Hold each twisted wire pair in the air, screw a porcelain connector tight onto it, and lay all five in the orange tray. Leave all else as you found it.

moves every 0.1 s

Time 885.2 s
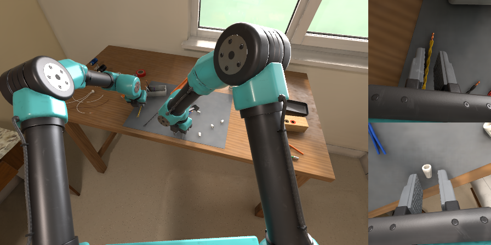C549 R498668380500600500582500443026 L445666428503592539600500491018

R500507499 L500507500
R501505500 L500504500
L500502500
hold
hold
R500502500500500500474 L500501500500500500482
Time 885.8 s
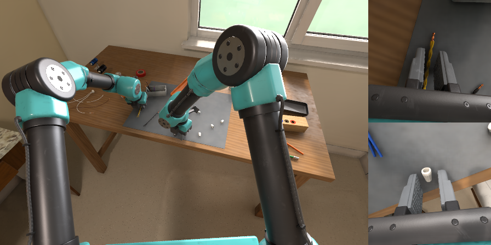C549 R498670380500600500582500443026 L445668428504592539600500491018

hold
hold
hold
hold
hold
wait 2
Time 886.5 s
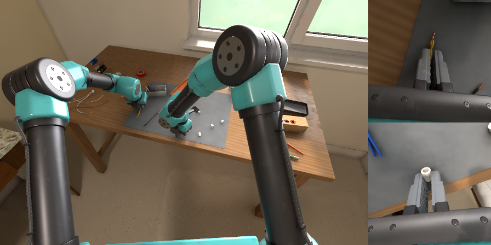C549 R498670379500600500582500443010 L445668428503592539600500491004

R501487500 L500494500
R502472501500501499500 L499488500501500501500
R506469503500507497500 L497483497505504505500
R512474506500513494500 L495482493508508510500
R516473511500515492500 L494477488510510512500
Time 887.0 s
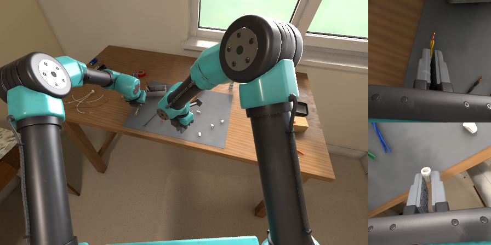C549 R501658381504600500576497435010 L444662426499589545599508486004

R519470516500515492500 L495476484511511512500
R519469520500515492500 L498476481510511512500
R518469522500516492500 L503478479509511512500
R516470524501516492500 L506480477509512512500
R515470525501515492500 L509482477509512511500
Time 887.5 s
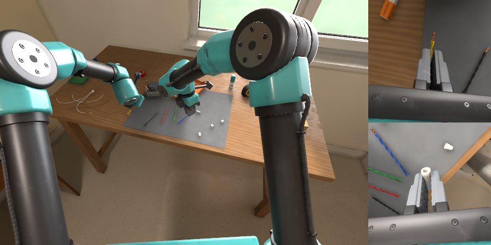C549 R511641392519598497552488415010 L444649416493577563589534469004

R512471526501515492500 L513484478508512511500
R508471527501516492500 L517485479509512512500
R501473527501515492500 L520486482510511511500
R493475526501515493500 L523487484510511510500
R479485519501515493500 L526488486511512510500
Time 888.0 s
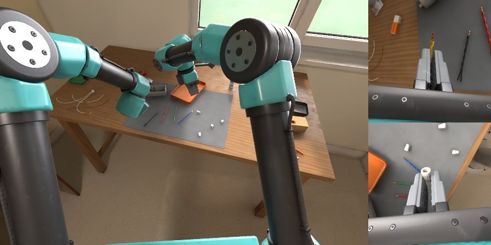C549 R513625406530595491522483404010 L454641405495563577571557458004

R468497510501515492500 L528490489512512509500
R467504501500515492500 L530491491512512508500
R474507496501517492500 L532492494512512508500
R486505497509528492500 L532493497513512507500
R495503499517541492500 L531494499513512507500
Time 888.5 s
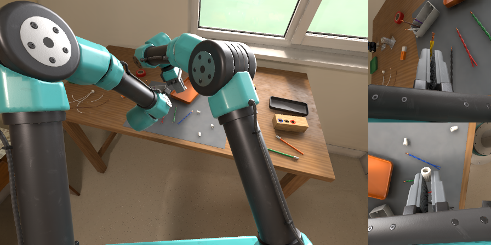C549 R500626408539590483483489402010 L470636401506544590550576459004

R500500500520546492500 L531494500512512507500
R500501500519546491500 L531495502512512507500
R500500500519546491500 L527496503512512507500
R500500500520546491500 L522497504512511507500
R500500500521546491500 L514498503508508504500
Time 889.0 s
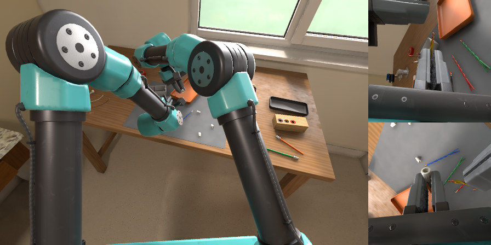C549 R499626408539590482415528455010 L486633402522524594530590470004

R500500500520547491500
R500500500520546492500 L500499500501500500500
R500501500520547491500
R500500500520547491500
R500500500520546491500
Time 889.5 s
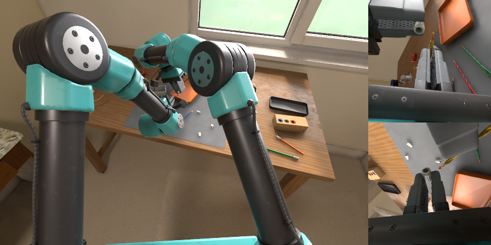C549 R499626408539590482424542549010 L487633402525522594529592472004

R500499500521546491500
R500500500520547491500
R500500500517539493500
R500500500509520496500
hold
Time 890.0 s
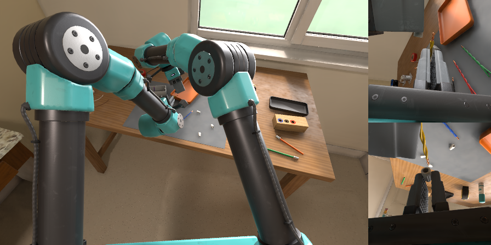C549 R499626408539591483483525595010 L487633402525522594529592472004

R500501500500501500500
hold
hold
R504502500
R508505500500500499500
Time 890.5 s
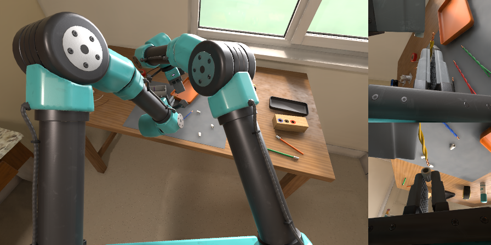C549 R500626408539591482484525595010 L487633402525522594529592472004

R510507501
R508506501
R505506500500499500500
R501506499
R497504499
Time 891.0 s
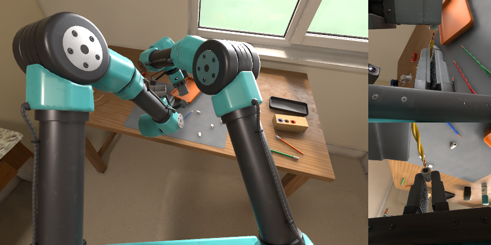C549 R503630408540590483484526595010 L487633402525522594529591472004

R495502499
R494501499
R494501499
R495501499
R496501499
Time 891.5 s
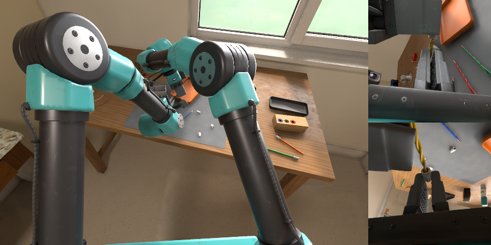C549 R501631407540590483484526595010 L487633402525522594529592472004

R497501499
hold
L501500500500501500500
hold
hold
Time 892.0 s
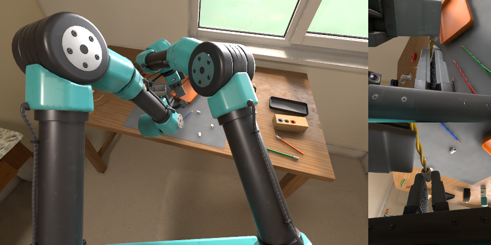C549 R500631407540590483484526595010 L487633402525522594529591471004

R499500500500500500518
hold
hold
hold
R501500500500501501500
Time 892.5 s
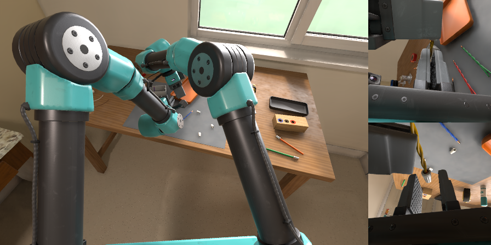C549 R500631407540590483484526595028 L487633402525522594528591471004

R501501499499502508500
R501503499498504515500
R500503499497505517500
R500502500497505517500
R500502500497505518500
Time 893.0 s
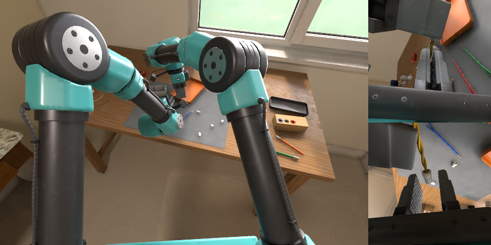C549 R500632407515596477484525596028 L487633402525522594528591471004

R499502499497504518500
R499501499497504518500
R499501499497505517500
R499501500496505517500
R498500500497505518500
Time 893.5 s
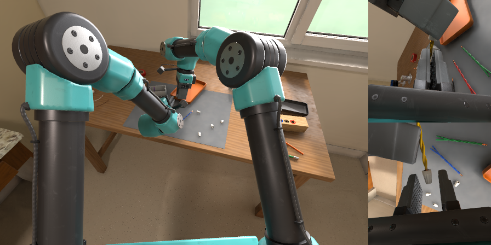C549 R499633406481594472484526595028 L487633402525522594528591471004

R498500500497505518500
R498500499497504518500
R498501499497504518500 L500500500496501499500
R498500500497505518500 L500500500492502498500
R497499500496505517500 L499499500490502498500
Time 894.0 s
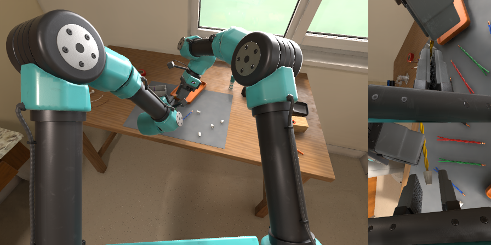C549 R498633406448580470484525595028 L487633402527527593529589466004

R497499500496505517500 L500499500490502498500
R497499500497505518500 L500499500490502498500
R498499500497505518500 L500500500490503498500
R497499499497504518500 L499500500490503498500
R497499500497504518500 L499499501490502498500
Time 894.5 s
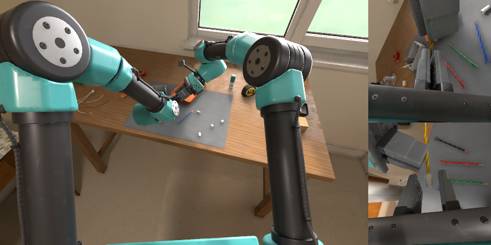C549 R496632406422556472484525595028 L487633402532543584531580448004

R498499500497505517500 L500499500490502498500
R498498500497505517500 L500500500490502498500
R498498500497505518500 L500500500491503498500
R498499500497504517500 L500500500491503498500
R500499501498502511500 L499499500494501499500
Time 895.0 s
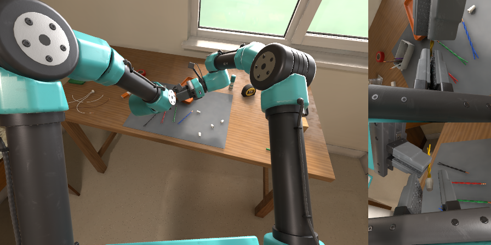C549 R495631406406526478484525595028 L487632403538556574531568433004

R500499500 L499500500
hold
hold
R500500500519496504494
R500500500538491509500
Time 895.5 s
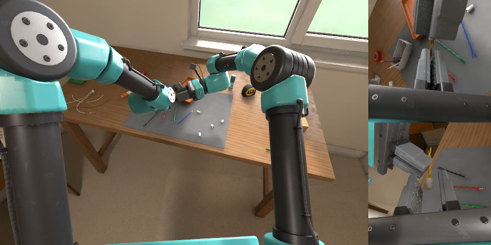C549 R495631406405523478481514597025 L487632403538557573531566432004

R500500500545489511500
R500501500545489510500
R500500500545489510500
R500500500546488511500
R500500500546488511500
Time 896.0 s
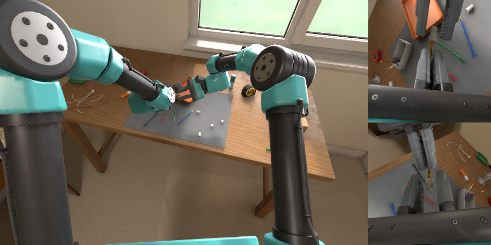C549 R495631406405523478468431565022 L487632403538557573531566432004

R500500500545489511500
R500500500545489511500
R500500500545489511500
R500500500546489511500
R500500500546489510500
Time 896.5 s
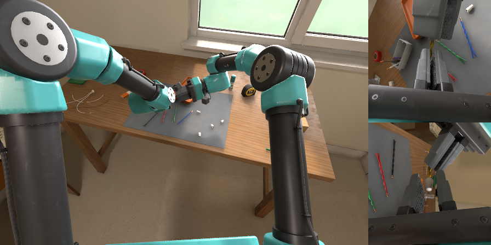C549 R495631406405523478481403482022 L487632403538557573531566432004

R500500500546489510500
R500500500545489511500
R500500500545488511500
R500500500542489510500
R500500500526494506500
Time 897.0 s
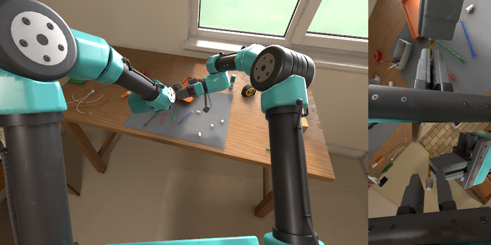C549 R495631406405523477508450414022 L487632403538557573531566432004

R501500500509498502500
hold
hold
R498501500
R496501500500500500478
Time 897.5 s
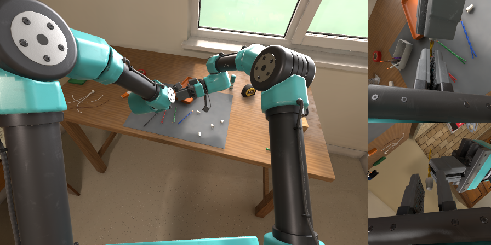C549 R495631406405523478511457410022 L487632403538557573531566432004

hold
hold
hold
R500500500497501499500 L500500500501500500500
R500500499479505495500 L500500500505499501500
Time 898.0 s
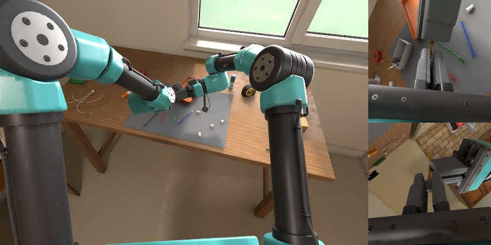C549 R494632406405523478510455411011 L487632403538557573531567432004

R500500499460510491500 L500500500510498502500
R500500500452512489500 L501500500512497503500
R500500500451512488500 L501500500512497503500
R500501500452512489500 L501501500512497503500
R499501500452512489500 L500501500512497502500
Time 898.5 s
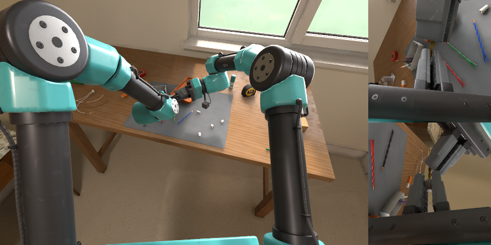C549 R494632406405523478482405476011 L487632402531541585531581450004

R500500500451512488500 L501501500512498502500
R499500500450513488500 L501500500512498503500
R500500500451513488500 L501500500512497503500
R499500500451512489500 L501500500512497503500
R499500500451512489500 L500501500512497503500
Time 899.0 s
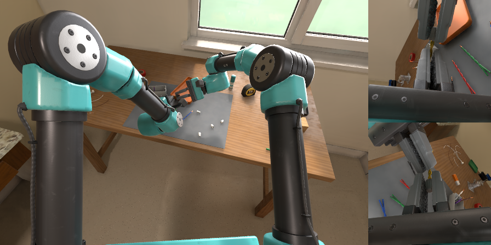C549 R494632406405523478468433567011 L487633402525522594528592471004

R499501500452512489500 L501501500512497502500
R499500500452512488500 L501501500512498503500
R499500500451512488500 L501501500511498503500
R499500500451513488500 L500501500511497502500
R499500500452513489500 L501501500512497503500
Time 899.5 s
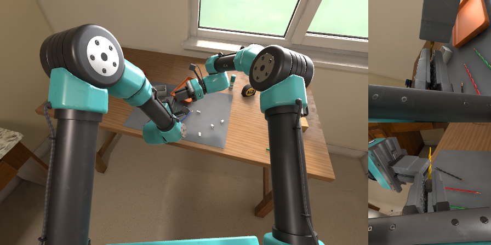C549 R494632406405524478483522596011 L487633402519502598525597494004

R499500500451513489500 L501501500512497503500
R499500500451512489500 L501501500512498503500
R499500500451512489500 L501501500512498503500
R499500500451512488500 L501501500512497503500
R500500501451512488500 L501501500512497502500
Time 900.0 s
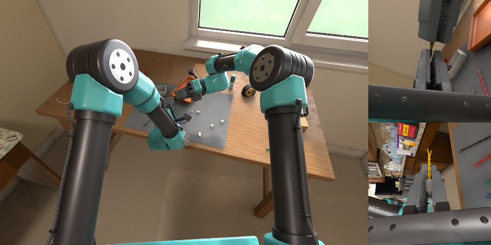C549 R494632405405523477513591539011 L487633402514480597519597518004

R499500501451513488500 L501501501512498502500
R499500500454512489500 L500501501511498503500
R499500500470508493500 L500500500507498502500
hold
R500500500
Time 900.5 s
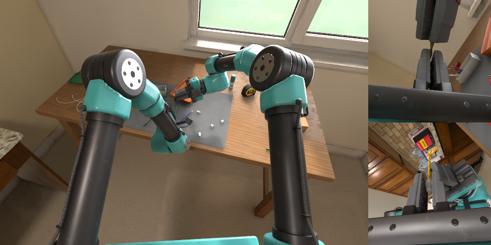C549 R494632406405523478529592473011 L487634402511465593515593533004

R500500500500500500500
hold
L500500500500500500512
hold
hold
hold
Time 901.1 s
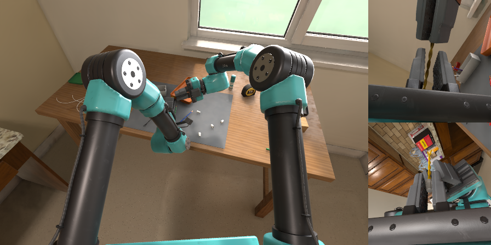C549 R494632406405523478529592473011 L487633402512465593515593533016

R500500500502499501500
R500500500519495505500 L500500500497501499500
R500500500538491509500 L500500500493502498500
R500500500547489511500 L499499500491502498500
R500500500548488511500 L499499500490502498500
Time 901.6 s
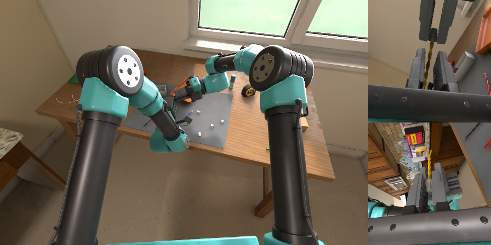C549 R494632406405523478518596522011 L487633402513473595518595525016

R500500500549488512500 L500500500490502498500
R500500500548488512500 L500500500491502498500
R500500500549488512500 L499500500491503498500
R500500500549488511500 L499499500490503498500
R500500500549488512500 L499499500490502498500
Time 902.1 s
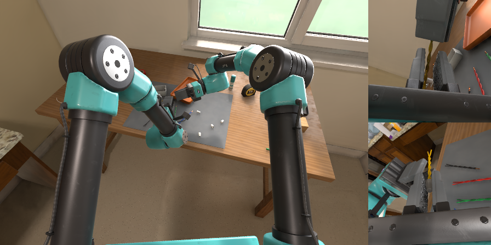C549 R494632406405523478488539591011 L487633402517490598522597506016

R500500500549488512500 L499499500491502498500
R500500500549488512500 L499500500490502498500
R500500500550488512500 L499499500490502498500
R500500500548488511500 L500500500491503498500
R500500500549488511500 L499500500491503498500
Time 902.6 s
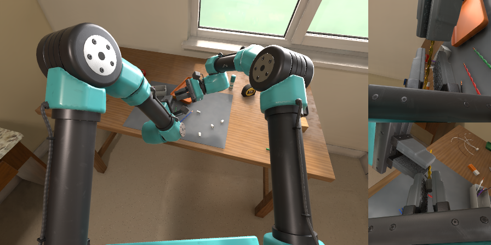C549 R494632406405523478468446578011 L486633402521507598526596488016

R500500500549488512500 L499500500490502498500
R500500500549488512500 L499499500490502498500
R500500500549488511500 L500500500491502498500
R500500500549488511500 L499500500491502498500
R500500500549488512500 L499500500490503498500
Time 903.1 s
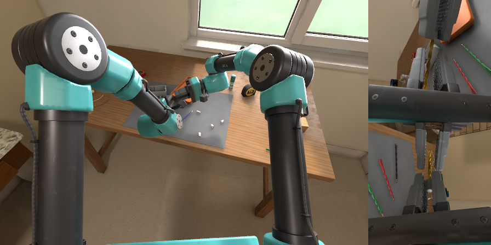C549 R494632406405523478478403493011 L486633402525523594529591470016

R500500500549488512500 L499499500490503498500
R500500500549488511500 L500500500491502498500
R500500500549488511500 L499500501491502498500
R500500500548488511500 L499500501490502498500
R500500500549488512500 L499500500490502498500
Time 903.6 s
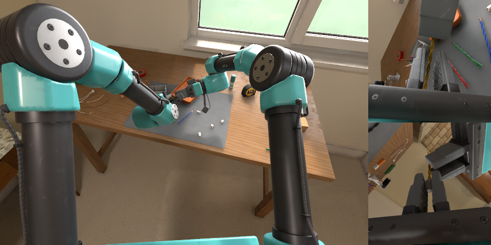C549 R494632406405523478507448415011 L486633403531539587531582452016

R500500500549488512500 L499499500491503498500
R500500500549488512500 L499500500491503498500
R500500500548488511500 L499501500490502498500
R500500500549488511500 L499500500490502498500
R500500500549488512500 L499499500491502498500
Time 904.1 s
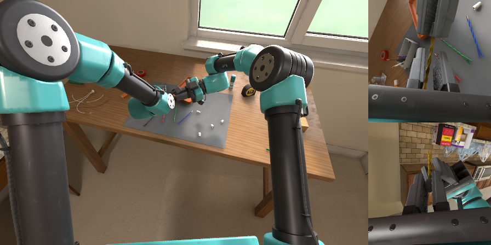C549 R494632406405523478530540413011 L485633403536552577532571437016

R500500500539491509500 L499500500493502499500
R500500500517496504500 L500500500
R500500500504499501500
hold
L500500500500500500484
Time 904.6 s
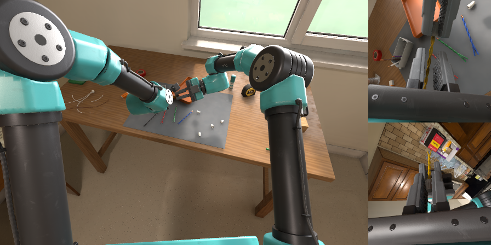C549 R494632406405523478532569435011 L485633403538557573531567432016

hold
hold
hold
hold
hold
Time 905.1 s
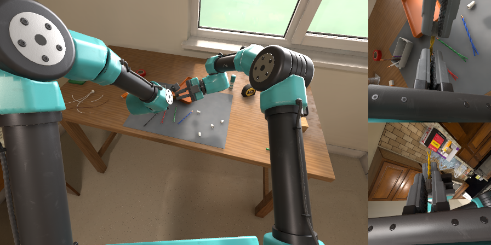C549 R494632406405523478532569435011 L485633403538557573531567432004

R500500500489502497500 L500500500502500500500
R500500500469507493500 L500500500506499501500
R500500500455511489500 L500500500508498502500
R500500500451512488500 L501500500509498502500
R500500499452512489500 L500500500510498502500
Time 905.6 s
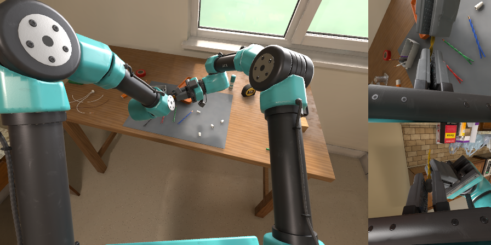C549 R494632406405523478524507403011 L485633402534548581531575442004

R500500499451512489500 L500500500510498503500
R500500500450512488500 L500500501509497503500
R500500500451512488500 L500501501509497502500
R500500500451512489500 L500501500510498502500
R500500500452512489500 L500500500509498502500
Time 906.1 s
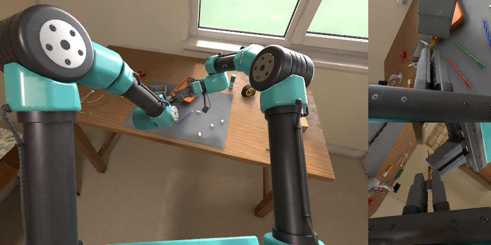C549 R494632406405523478495422438011 L485633402529533590530586458004

R500500500452512489500 L500501500509498502500
R500500500451512489500 L500500500510498502500
R500500500451512489500 L500500501509497502500
R500500500450512488500 L501501501509497502500
R500500500451512488500 L500501500510498502500
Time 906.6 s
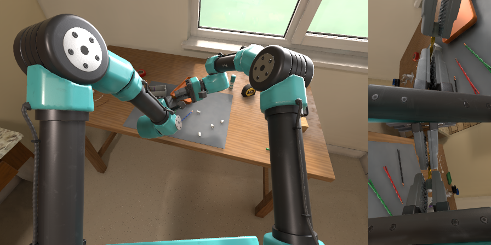C549 R494632406405523478471409529011 L485633402523518596528593476004

R500500499451512488500 L500500500510498502500
R500500499452512489500 L500500500509498502500
R500500500450512489500 L501500500509498503500
R500501500450512488500 L501501500509498503500
R500500500451512488500 L500501500509498502500
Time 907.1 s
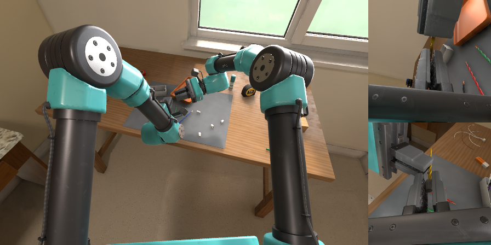C549 R494632405405523478473479594011 L485634402519501598524597494004

R499500500452512489500 L500500500510498502500
R499500500451512489500 L500500500510498502500
R500500500450512488500 L501501501509498502500
R500500500451512488500 L500500501509498502500
R499500500452512489500 L500500500509498502500
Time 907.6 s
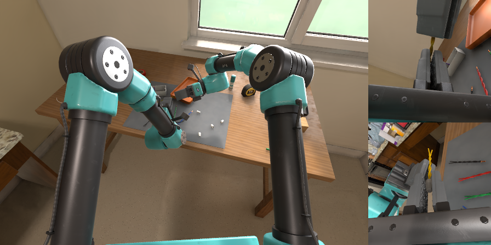C549 R493632406405523478499567574011 L485634402516484598521597512004

R499500500451512489500 L500500500510497502500
R500500500450512488500 L501501500510497503500
R500501500451512488500 L500501500509498503500
R499501500451512488500 L500500500509498502500
R500500500456511489500 L500500500509498502500
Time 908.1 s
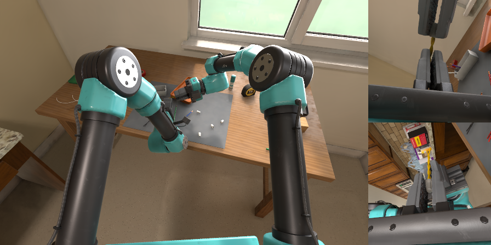C549 R493632405405523478526596488011 L485634402512468594516594530004

R500500500475506494500
R500500500492502498500
hold
hold
L500500500500500500517
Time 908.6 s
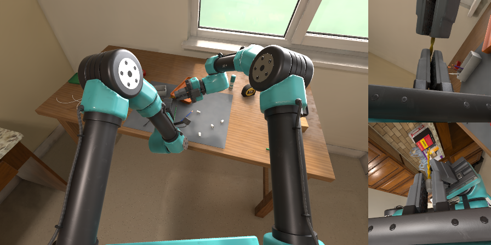C549 R493632405405523478528592473011 L485634402512465593515593533004

hold
hold
hold
R500500500505499501500
R500500500523494505500 L499500500496502499500
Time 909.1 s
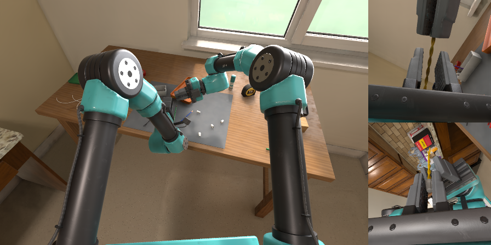C549 R493632405405523478528594481011 L485634402512466593515594532021

R500500500541490510500 L497500500491503498500
R500500500548488512500 L496500500489503498500
R500500500549488512500 L497500499490503498500
R500500500549488512500 L497500499490503498500
R500500500548488511500 L497501500489504498500
